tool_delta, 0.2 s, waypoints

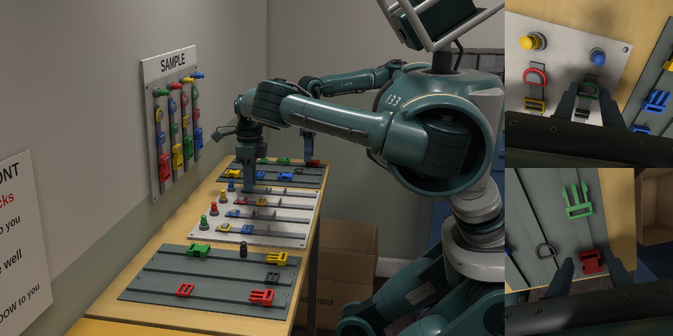R 169 466 1495, 0 100 0, 21 0 98, 48. L -10 476 1272, 1 100 0, 21 -1 98, 34. Base. Camera 503, 0 32 95, 100 1 0

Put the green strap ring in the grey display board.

R500500515499500501500 L500500506500500501489 B500500500
